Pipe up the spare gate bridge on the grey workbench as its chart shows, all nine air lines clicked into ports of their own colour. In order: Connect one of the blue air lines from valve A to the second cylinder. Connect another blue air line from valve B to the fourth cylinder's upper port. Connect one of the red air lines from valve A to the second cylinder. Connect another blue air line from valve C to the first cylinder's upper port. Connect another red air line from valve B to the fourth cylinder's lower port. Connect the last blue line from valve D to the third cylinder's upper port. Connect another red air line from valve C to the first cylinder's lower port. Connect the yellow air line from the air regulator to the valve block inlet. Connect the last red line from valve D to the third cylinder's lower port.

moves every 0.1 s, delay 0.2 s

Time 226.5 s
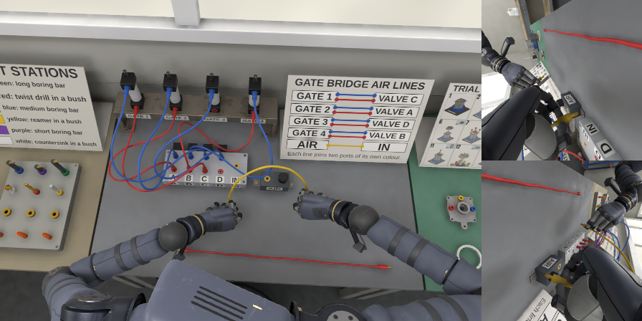C567 R547771338495565576404518479002t519534606i518557607m507545563r490543556l478542551e623703257 L489775333518555582403494525001t519464606i518442608m507455562r490456555l478458550e387760270

R495500506508507507500 L507502540504496495500t502483490i504517489e530513502
R495501505507506507500t501509495i502491495 L506501538503497496500t502481488i504519487e521506512
R496500505507507507500t501508496i502492496 L506499537503497497500t502483490i504517489e515501520
R496499506508508506500e494529486 L506500539503497497500t501486492i503515491m500500499e513498524
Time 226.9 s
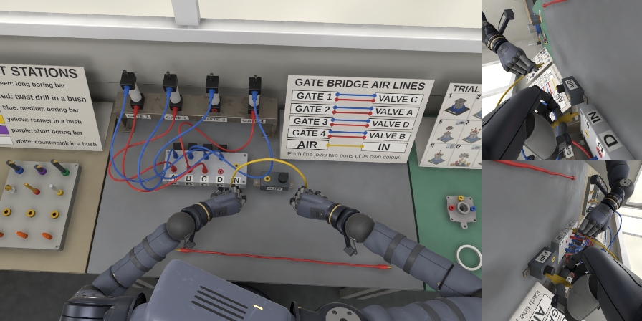C567 R545771340498557582401509491002t519534606i518557607m507545563r490543556l478542551e623707255 L492777347515548586401500517001t519464606i518442608m507455563r490456555l478458550e401770263

R496500506508508506500t501510495i502490494e492532484 L507501540503497497500t502483490i504517489e513497525
R497500507507507506500e490534482 L506504535502498497500t501480488i504520487
R499501505506506506500e489531482 L504508527502498498500
R499500503504504503500t501508496i499492495e492520489 L501506515t501482489i504519488
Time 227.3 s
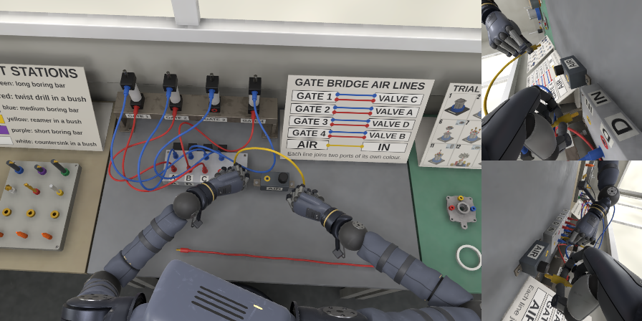C567 R543770343502547588400500502002t519534606i520557607m507545563r490543556l478542551e621719249 L494777365513544589401504512001t519464606i519442608m507454562r490456555l478458550e407769274

Lt502481489
hold
Ri501492496 Lt502486492i503515491
R500500500 L500500500t501490495i502511494
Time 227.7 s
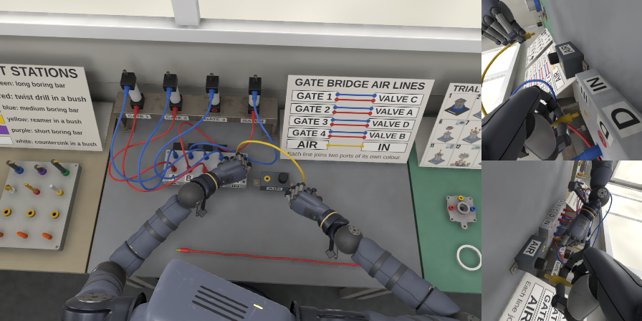C567 R543770345505543590400494508002t519534606i519557607m507545563r490543556l478542551e617728245 L495779372512542590401506511001t518464606i519443608m507455562r490456555l478458550e410768278

Lt501491495i502510495
hold
L499503500500500499500
L498506500
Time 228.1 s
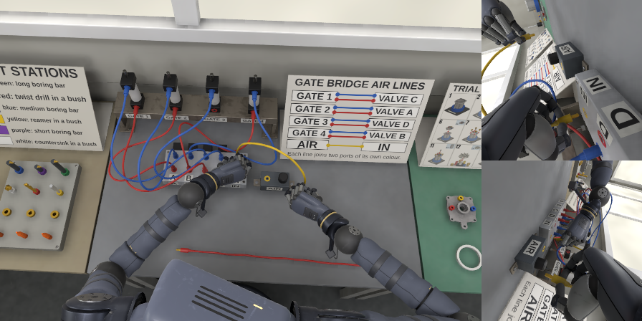C567 R543770345505543590400494508002t519534606i519557607m507545563r490543556l478542551e617728245 L495779372512542590401505511002t518465606i519443608m507455562r490456555l478458550e409768278

L498507500
L499505500
L500504499
L500504499
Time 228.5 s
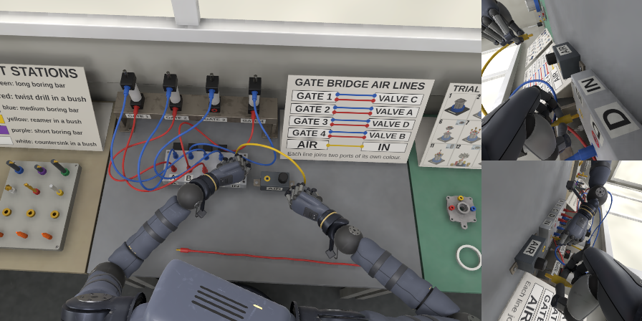C567 R543770345505543590400494508002t519534606i519557607m507545563r490543556l478542551e617728245 L495781372513542590401506511002t518465606i519443608m507455562r490456555l478458550e409768278

L500504500
L500504500
Lt501489495i502511494m500500501
Lt501487493i502513492
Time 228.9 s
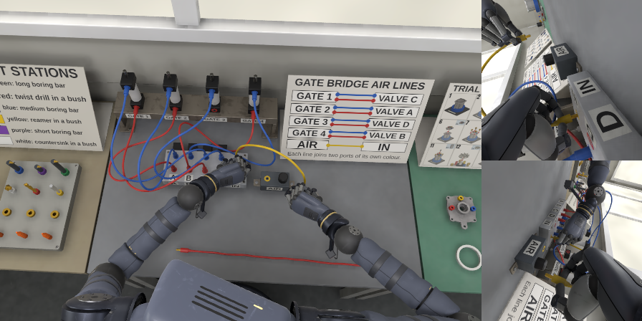C567 R543770345505543590400494508002t519534606i518557607m507545563r490543556l478542551e617728245 L495783372513542590401506511002t518465606i519443608m507455562r490456555l478458550e409768277

L499502500t502485492i502515491
Lt502483490i501517489
Lt503481489i503518488
Lt503480487i504520487
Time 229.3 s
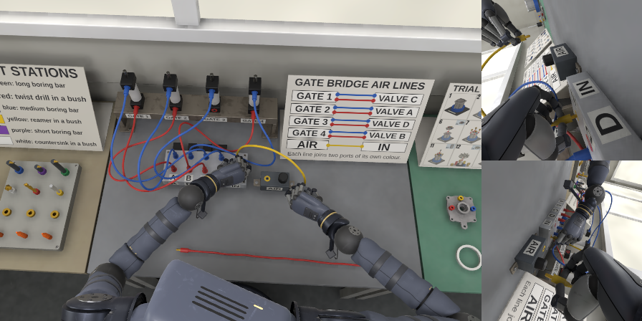C567 R543770345505543590400494508002t519534606i519557607m507545563r490543556l478542551e617728245 L495783372513542590401507511001t517465606i519443608m507455563r490456555l478458550e409768277

hold
hold
hold
L500505499
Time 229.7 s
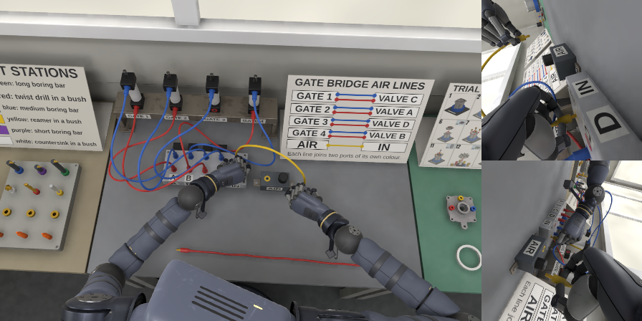C567 R543770345505543590400494508002t519534606i518557607m507545563r490543556l478542551e617728245 L495783372513542590401507511001t517465606i519443608m507455563r490456555l478458550e409768277

Rt500508496 L500509498e504503495
L499511498e505504493
L498511498e503503494
L497512498
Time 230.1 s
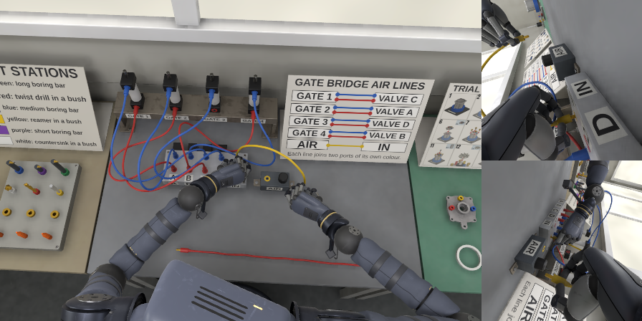C567 R543770345505543590400494508002t519534606i518557607m507545563r490543556l478542551e617728245 L495784372513541590401507511001t517464606i519443608m507455563r490456555l478458550e410769276

R500500501 L497512499
L497512500
L497513501498500501500
L498510502
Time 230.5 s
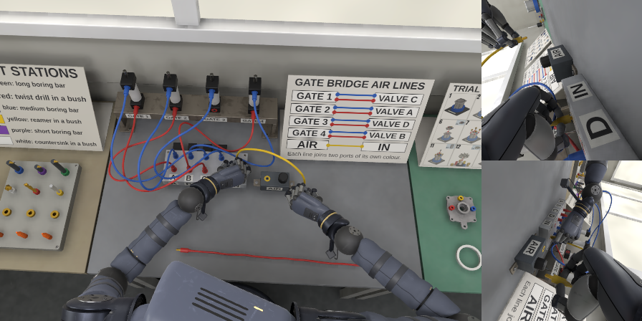C567 R543770344505542590400494508002t519534606i518557607m507545563r490543556l478542551e617728245 L495785371513541590401507511001t515464606i519442608m507455563r490456555l478458550e411770275

L498509503
L499510502
L499509501
L499506501
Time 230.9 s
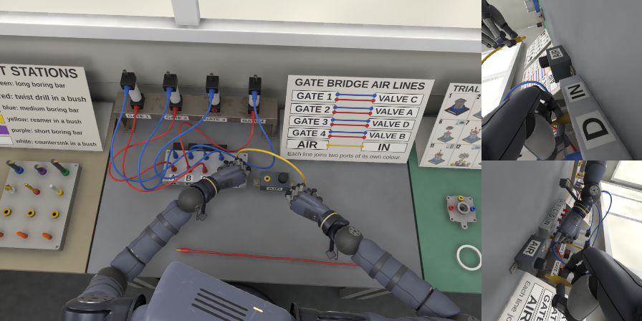C567 R543770344505542590400494508002t519534606i518557607m507545563r490543556l478542551e618728245 L495786372513541590401507511001t516464606i519442608m507455563r490456555l478458550e411769275

L499503500
L500500500
L501497500
hold
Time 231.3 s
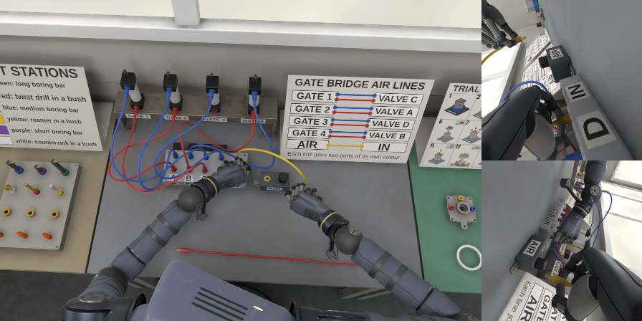C567 R543770344505543590400494508002t519534606i518557607m507545563r490543556l478542551e618728245 L495786372513542590401507511001t516464606i519443608m507455563r490456555l478458550e411770275

Lt503483490i503517489m500500499
hold
Lt503481488i504518488
Lt503479487i504520487
Lm500500501
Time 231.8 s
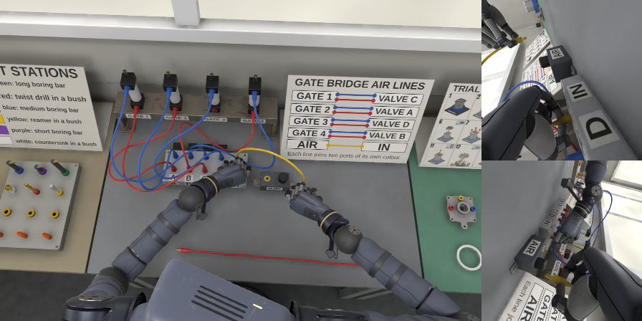C567 R543770345505543590400494508002t519534606i518557607m507545563r490543556l478542551e618728245 L495786372513542590401506511001t517465606i519443608m507455562r490456555l478458550e411770275

hold
hold
L500500500
hold
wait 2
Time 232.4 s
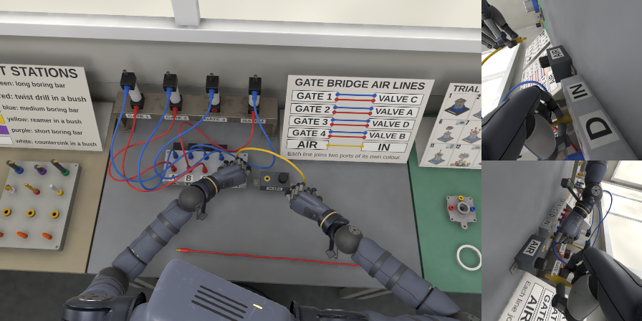C567 R543770345505543590400494508002t519534606i518557607m507545563r490543556l478542551e618728245 L495786372513542590401507511001t517465607i518443608m507455563r490456555l478458550e411770275

L500500500500500500500
Rt500507497i502491495
hold
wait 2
Lt503481488i504517488m500501501r500501501l500500501
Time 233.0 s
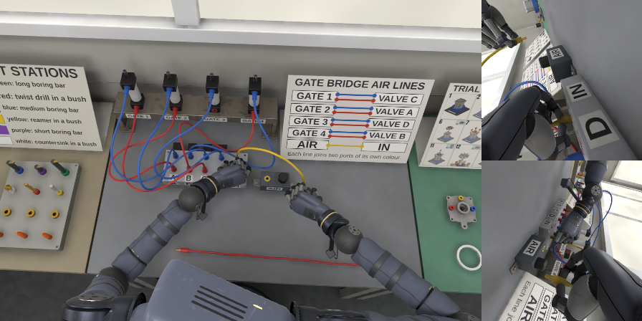C567 R543770345505543590400494508002t518534606i519557607m507545563r490543556l478542551e618728245 L495786372513542590401506511001t517465607i518443608m507455563r490456555l478458550e411770275

Lt502490494i502508494m500501505r500502503l501501503
Lt501500499i500498499m500502508r500504506l501502507
Lt500503500i499495500m500500506r500502509l501502505
Lt500504500i499494500m500500506l500501503
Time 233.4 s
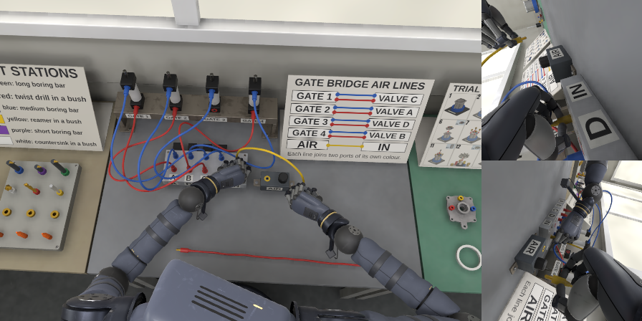C567 R543770345505543590400494508002t518534606i519557607m507545563r490543556l478542551e618728245 L495786372513542590401506511001t517465606i519443608m507456566r490458558l478459552e411770275

Lt500504501m500500502l500500502
Lt500502500i500498500m500500502l500500502
Lt500499500i500501500m500500502r500500501
L499497493t500499500i500501500l500500501
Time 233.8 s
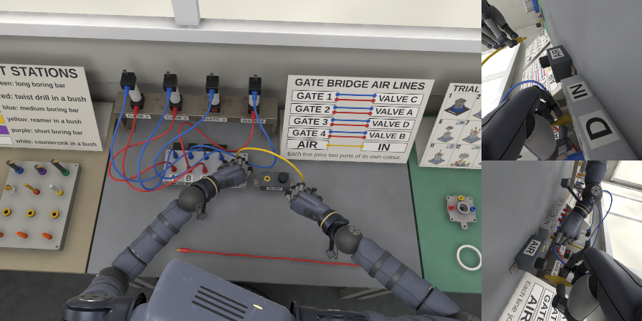C567 R543770345505543590400494508002t518534606i519557607m507545563r490543556l478542551e618728245 L495786372513542590401507511008t517470607i518437608m507456572r490460565l479460557e411770275

L498491484l500500501
L496486475
L495484469
L495485468e503507467
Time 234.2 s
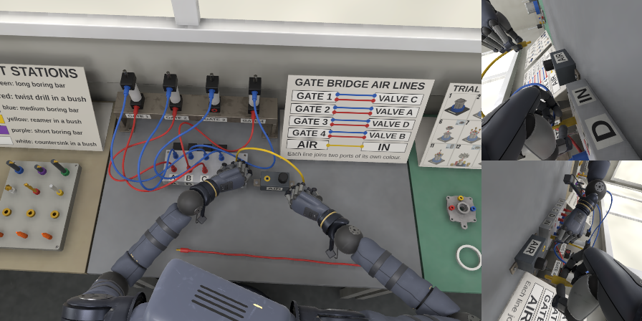C567 R543770345505543590400494508002t518534606i519557607m507545563r490543556l478542551e618728245 L495783367513542590401507511007t517469607i518437608m507456574r490460566l478460559e411771272

L496486470e507507466
L497490479e507505475
L498496491
hold
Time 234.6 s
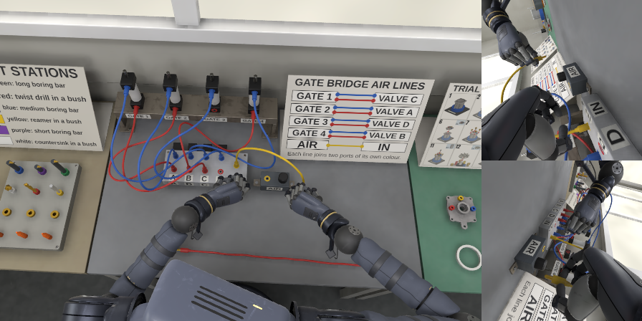C567 R543770345505543590400494508002t518534606i519557607m507545563r490543556l478542551e618728245 L493777354513542590401507511007t517469607i518437608m507456574r490460566l478460559e412774258

hold
R499500500500501500500 L499500499499500501500
R495500501500504500500 L492496488497503504500
R491500502500507500500 L483492478494507507500
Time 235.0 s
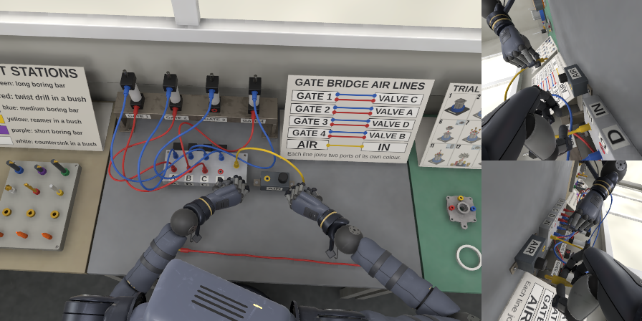C567 R543770345505543590400494508002t518534606i519557607m507545563r490543556l478542551e618728245 L492776353513542590401506511007t517469607i518437608m507456574r490460566l478460559e413774255

R487499502500509500500 L476491471492510510500
R486500503500511500500 L473490469491510511500e461485510
R486500504501512500500 L473489468490510511500
R486500504501512500500 L474489469490511512500
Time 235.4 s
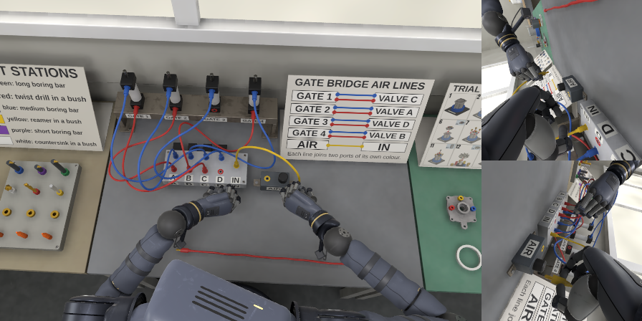C567 R539770346515543589402494519002t518534606i519557607m507545563r490543556l478542551e614735245 L485774342517552584402496522007t517469607i518437608m507456574r490460566l478460559e404772256

R486500503500513500500 L475490473490511512500
R485500503500513500500 L476491478490511512500
R484500504500512500500 L478491485490511512500
R485500504500512500500 L479491490490511512500
